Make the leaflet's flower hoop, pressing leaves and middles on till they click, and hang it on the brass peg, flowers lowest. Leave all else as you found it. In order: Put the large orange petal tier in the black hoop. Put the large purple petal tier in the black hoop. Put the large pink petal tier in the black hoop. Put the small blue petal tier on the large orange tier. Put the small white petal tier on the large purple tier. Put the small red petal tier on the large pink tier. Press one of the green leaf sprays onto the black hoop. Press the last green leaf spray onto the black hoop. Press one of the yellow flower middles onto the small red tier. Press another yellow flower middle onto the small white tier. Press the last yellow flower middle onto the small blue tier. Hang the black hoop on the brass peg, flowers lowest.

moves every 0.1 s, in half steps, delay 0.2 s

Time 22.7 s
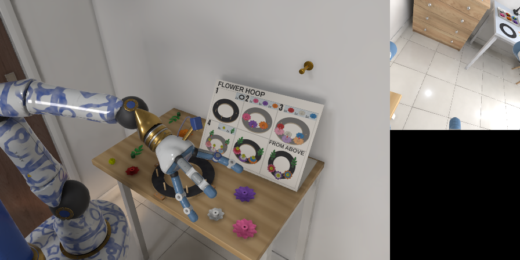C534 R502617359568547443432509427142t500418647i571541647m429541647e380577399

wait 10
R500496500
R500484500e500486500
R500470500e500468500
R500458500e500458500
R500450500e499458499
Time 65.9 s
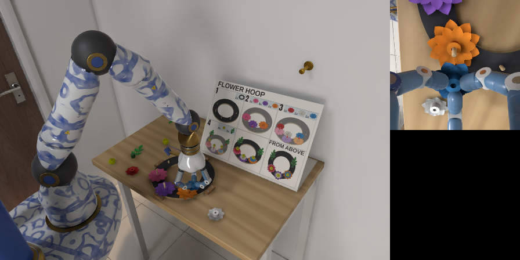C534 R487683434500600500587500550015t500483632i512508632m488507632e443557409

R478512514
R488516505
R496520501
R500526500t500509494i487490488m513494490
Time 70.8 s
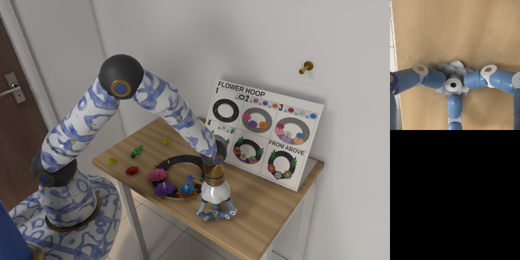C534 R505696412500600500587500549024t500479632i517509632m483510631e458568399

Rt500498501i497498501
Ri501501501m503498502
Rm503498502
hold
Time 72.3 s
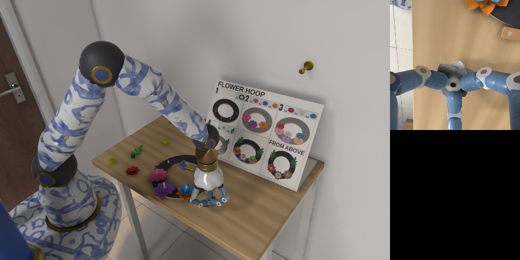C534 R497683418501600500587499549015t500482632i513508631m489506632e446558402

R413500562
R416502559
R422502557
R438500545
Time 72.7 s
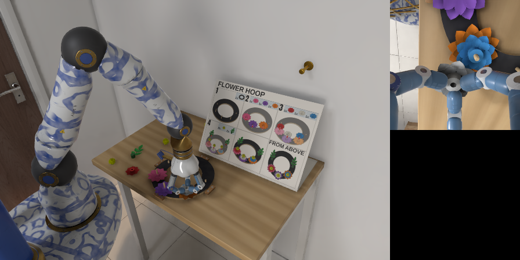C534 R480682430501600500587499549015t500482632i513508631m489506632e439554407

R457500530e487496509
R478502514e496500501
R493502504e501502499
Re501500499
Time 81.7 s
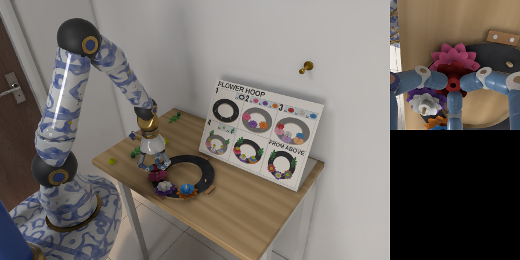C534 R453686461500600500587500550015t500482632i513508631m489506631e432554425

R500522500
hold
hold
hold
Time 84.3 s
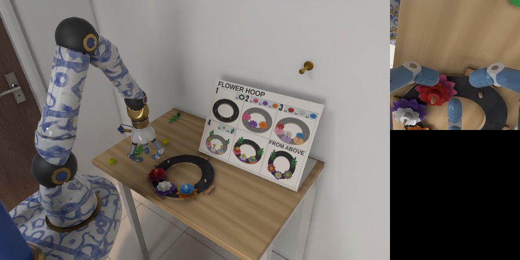C534 R440682478500600499572500569043t500470632i525515632m475514632e427555433

R451514562501472501500e503524543
R462520545503478500500e502522538
R474520528503484500500
R489514515
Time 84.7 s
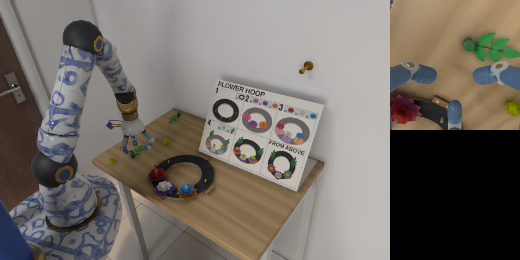C534 R430684491500600499556501583046t500469633i527516632m473515632e427558440

R497504505500498500500
hold
hold
R496508498t500502500i498499500m502499500
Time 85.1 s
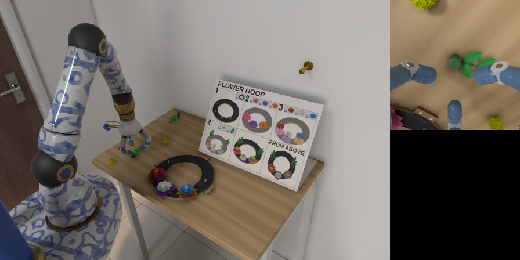C534 R426687495500600500550500587046t500469633i527516632m473515632e428561444

R492516500t500504500i496498500m504498500
R487524501
R487526501t500504500i496497500m504498500
R493524501t500505500i496497500m504498500
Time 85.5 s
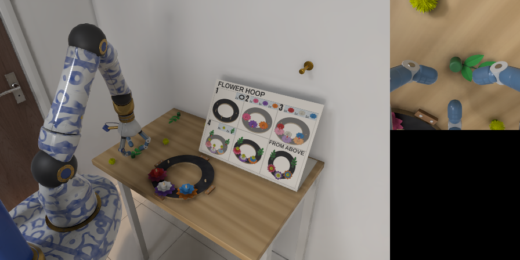C534 R425689495500600500550500587043t500470633i526515632m475514632e427562446

R497520500t500505500i496497500m504498500
R499518499i496498500m504498500
R499514499t500503500i496498500m504498500
R500508500t500503500i496498500m504498500
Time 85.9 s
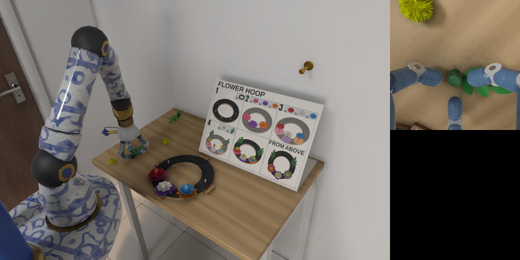C534 R424694495500600500550500587032t500476633i521512632m479512632e427564450

Rt500504500i496498500m504498500
Rt500504500i496498500m504498500
Rt500504499i496498500m504497500
Rt500504499i496498500m504497500
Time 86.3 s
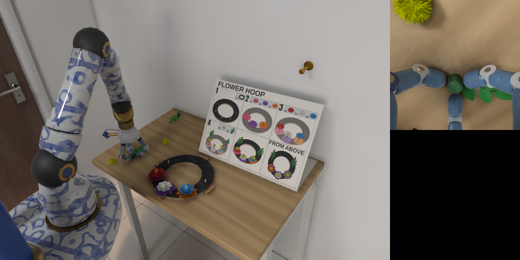C534 R423696495500600500550500587022t500480633i516509633m484510632e427565451

Rt500504500i496497500m504497500
Rt500501500i498499500m502499500
Rt500505496i492495494m508496494
Rt500512491i483490485m516491486
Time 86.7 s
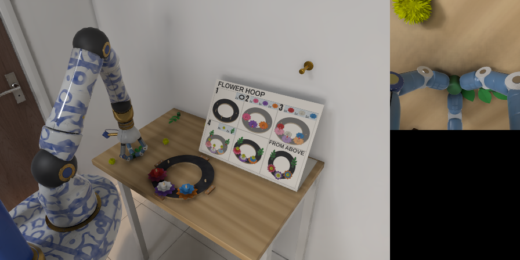C534 R423696495500600500550500587014t500484633i513507633m487507633e427565451

Rt500517486i477487477m523487477
Ri478487478m522487479
Rt500516488
R500496500m521487480
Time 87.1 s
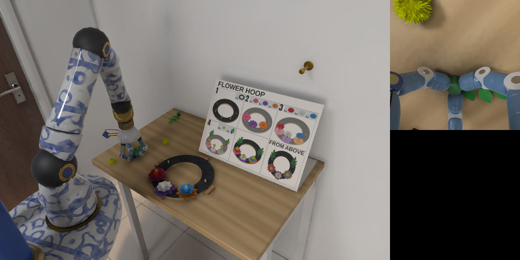C534 R423696495500600500550500587012t500485632i512507632m489507632e427565451

R500478500
R503456497
R522440486501504501500
R548438473501508501500
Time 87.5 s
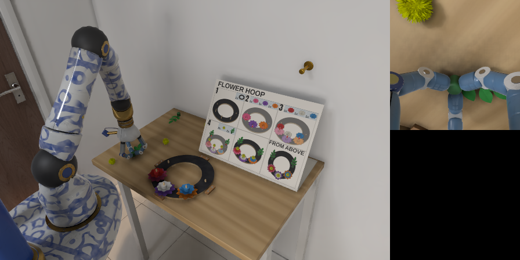C534 R424693495500600500550500587012t500485632i512507632m489507632e427564450

R572458457500510500500
R585484448500510500500
R591498446500512500500
R592500444497512500500
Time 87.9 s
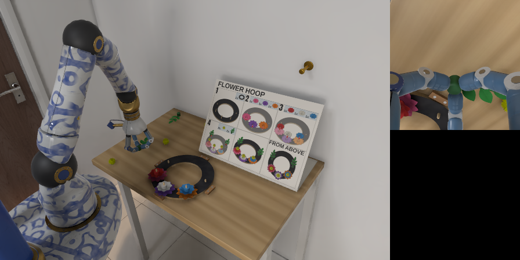C534 R438682486500600501556499583012t500485632i512507632m489507632e430557435

R592500444497512500500
R594500446500512500500e536504462
R592500444500514500500e536506462
R594500443499514499500e533508465
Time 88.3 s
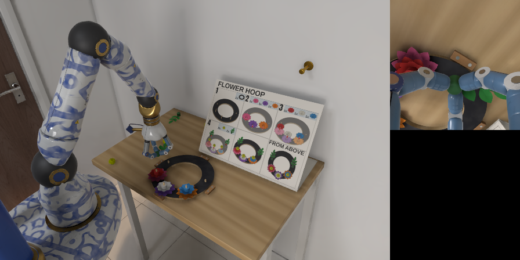C534 R455682476500600500562500578012t500485632i512507632m489507632e434557429

R592500444499512499500
R592500444499512499500
R592500444501512499500
R591502446501512499500
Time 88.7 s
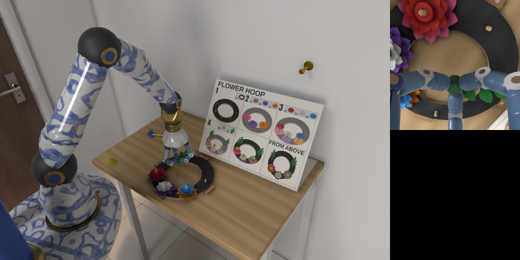C534 R475682463499600500569500572012t500485632i512507632m489507632e442558421

R589508447499512499500
R582514451499512499500
R564522461499510499500
R543524473500508497500
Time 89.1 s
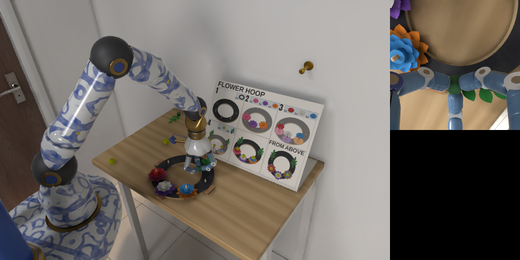C534 R497684450500600500576500565012t500485632i512507632m489507632e452564414

R521516487
hold
R500500500500500500500
hold
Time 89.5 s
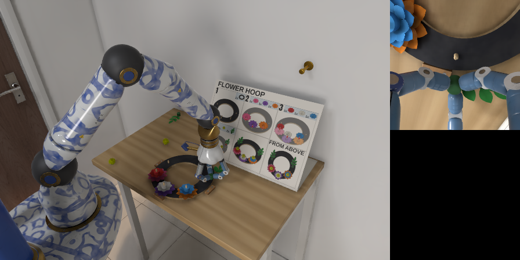C534 R503687447500600500579500562012t500485632i512507632m489507632e456567413

hold
R484506509
R471512515
R474516516
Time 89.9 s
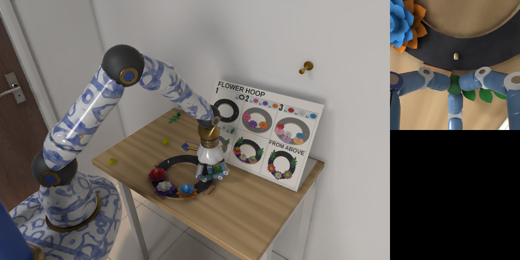C534 R502688447500600500579500562012t500485632i512507632m489507632e456567413

R483518508i477488478m521486480
R491518502
R497516503
R500516500
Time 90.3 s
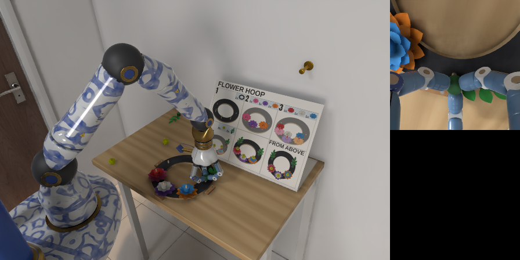C534 R497692449500600500579500562012t500485632i512507632m489507632e456568416

R500518500
R499520499
R500524500
R500524500
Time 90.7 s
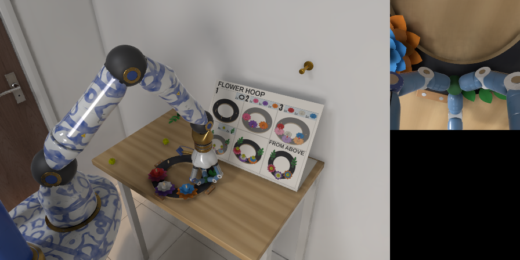C534 R497694449500600501579499562013t500485631i512507632m488507631e457569417

R499520499i478487480m521487481
R499512499
R499504499
R499502499
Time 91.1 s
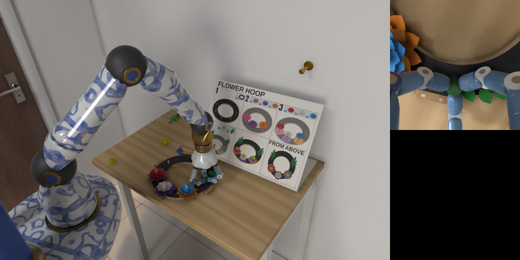C534 R497694450500600501579499562013t500484630i512507631m488507630e457569417

hold
hold
R500498500e502500493
R501492501e500498492
R501492501
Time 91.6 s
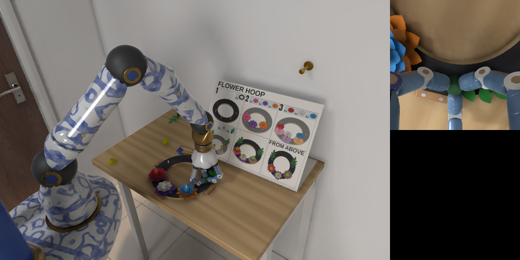C534 R497694450500600500579500562013t500485631i512507632m488507631e457569417

hold
hold
R500502500t500513491i482490485m517490486
R500504500t500505497i493496495m506496496
Rt500499500i500500501m500500501
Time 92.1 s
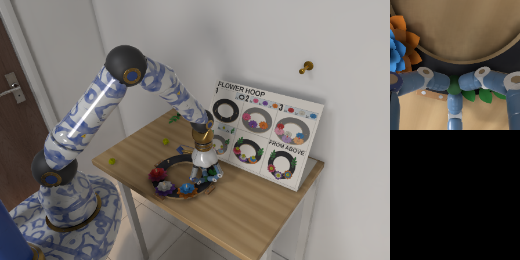C534 R498693450500600500579500562012t500485631i512506632m489507631e457569416

R500494500t500498500i501501500m499501500
R499480499t500498500i502501500m498501500
R500470500t500498499i502501499m498501499
R500460500t500495500i506503500m495503500
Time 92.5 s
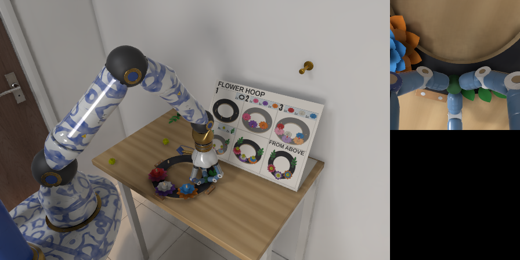C534 R498693450500600500579500562015t500483632i513507633m488507632e457569416

R500454500t500489501i510506500m490506501
R500458500t500488502i512507500m488507501
R500470500i509506500m490506501
R500484500
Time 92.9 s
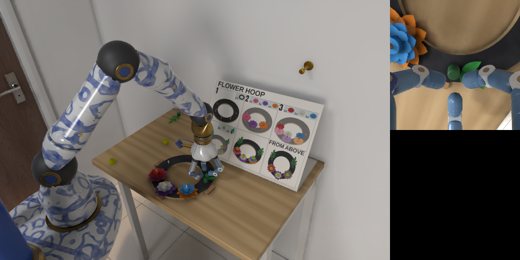C534 R498684450500600501579499562030t500475632i520511633m481511632e452563414

hold
Rt500500499
hold
B500500499
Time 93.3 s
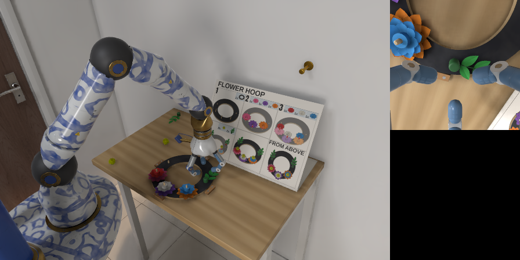C534 R498681450500600501579500562046t500469633i527515633m473515632e451563413

B501503491
B502507476
B504512459
B506515446
B507518437
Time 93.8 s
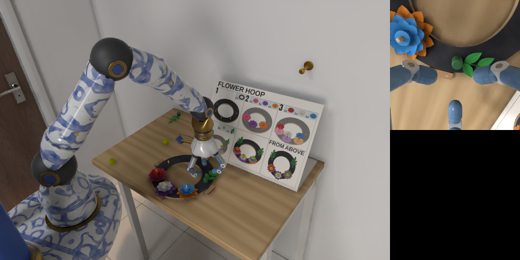C534 R499681446500600500582500558046t500469632i527516633m473516632e450563411

B507519433
B506518435
B506516442
B505513453
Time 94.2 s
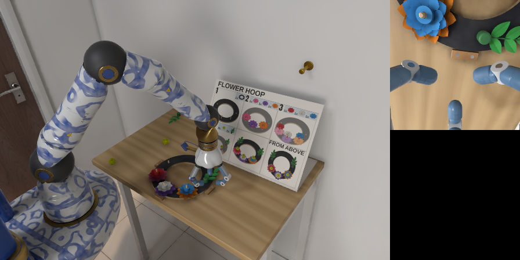C534 R502681431500600500591500542046t500469632i527516633m473516632e447563406

B503509468
B501505485
hold
hold
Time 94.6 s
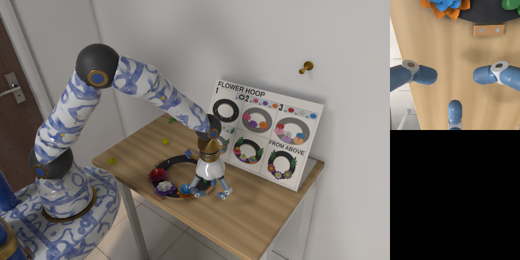C534 R502681420500600500595500530046t500469632i527516633m473516632e446563403

hold
hold
R494500524
R488500550501498498500
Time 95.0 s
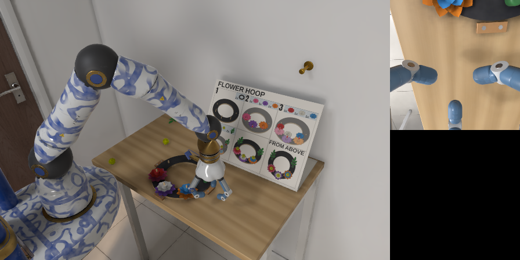C534 R502681420500600500595500530046t500469632i527516633m473516632e445563403

R483500577504496497500
R478500594505496496500
R475500604505496496500
R474500606505496496500
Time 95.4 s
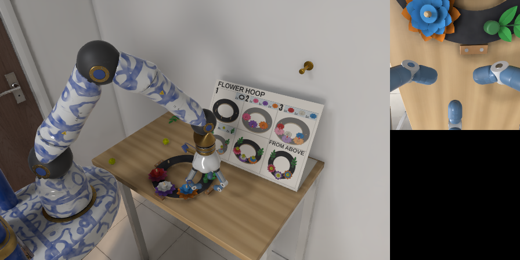C534 R499681436502600502595497532046t500469632i527516633m473516632e445562410

R476500607504496497500
R476500607504496497500
R473502608505494496500
R474500606505494496500
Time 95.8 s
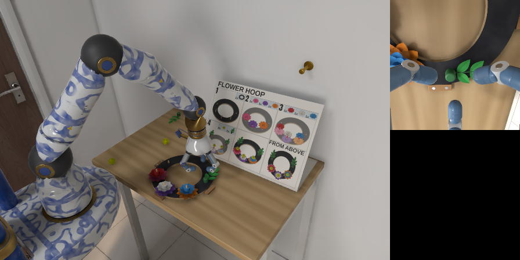C534 R493681459505600505594494535046t500469632i527516633m473516632e444562421

R476500607506496497500
R476502607506496497500e501516546
R474502606505494496500e499518549
R474500606505494496500e496518555
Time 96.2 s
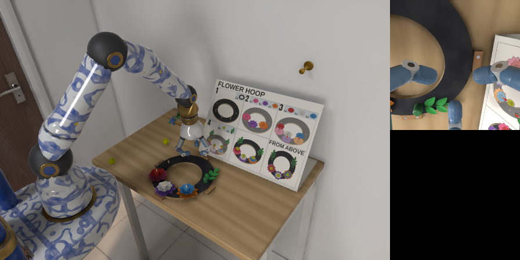C534 R489681480507599508592491537046t500469632i527516633m473516632e444564430

R476500607505496494500e494520555
R477502605505496494500e493524557
R476502607505496496500
R476500607505496496500
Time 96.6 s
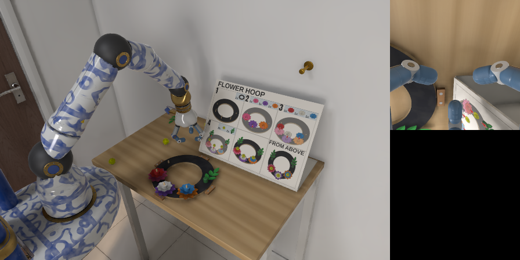C534 R483682503510599511590486540046t500469632i527516633m473516632e443568441

R474500606505496496500
R474500606505494494500
R476502607505494494500
R476502607505496494500
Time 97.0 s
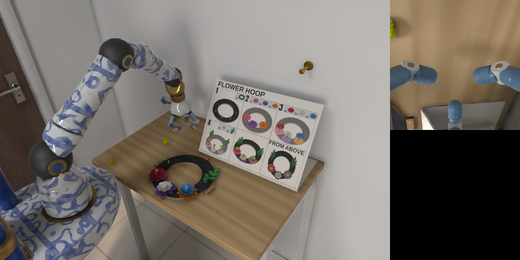C534 R478682526512598514589483543046t500469632i527516633m473516632e441575455

R476502607505496496500
R477502605506496497500
R477506601507496495500
R478510594505494494500
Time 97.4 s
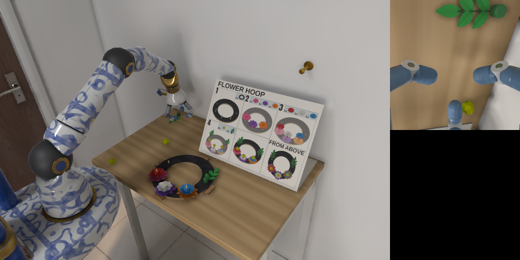C534 R473682550515597517587479546046t500469632i527516633m473516632e437586468

R484518573505496496500
R491524547505498496500
R497514523
R498504508
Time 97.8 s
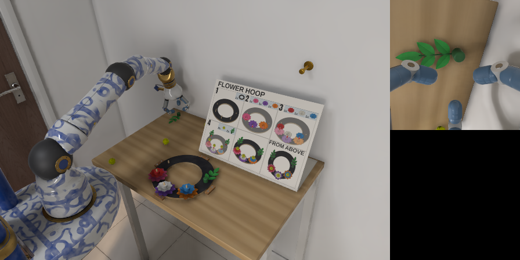C534 R469685568517596520585475547046t500469632i527516633m473516632e433602480

hold
hold
hold
hold
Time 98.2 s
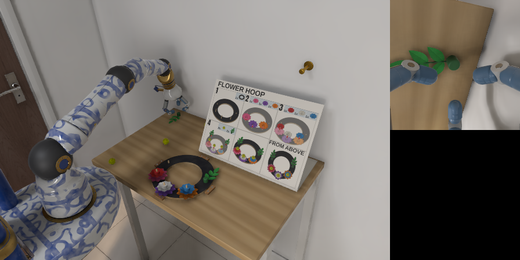C534 R468686570518596521584474547046t500469632i527515633m473516632e431606482

R504498500
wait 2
R500508504t500501500i497499500m502499500
R498516508t500503500i495498500m504497500
R499526511
